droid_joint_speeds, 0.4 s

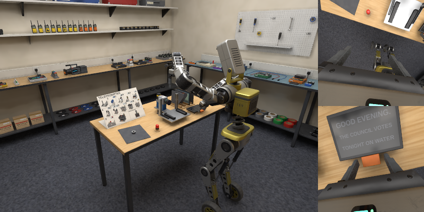R joints 90 47 -122 112 -126 58 87, 442 -213 34, 33 -5 -94, -11 -99 1, 74. L joints 154 57 -120 101 -54 109 -139, 350 300 437, 0 0 -100, 0 -100 0, 110. Torso joints 433. Base. Camera -604 1363 874, 67 -63 -39, -68 -73 -1

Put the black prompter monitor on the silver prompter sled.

[-0.08, -0.04, 0.00, -0.10, -0.04, -0.06, 0.00, 0.33, 0.00, 0.00, 0.00, 0.00, 0.00, 0.00, 0.00, 0.00, 0.000, 0.000, 0.000, 0.000]
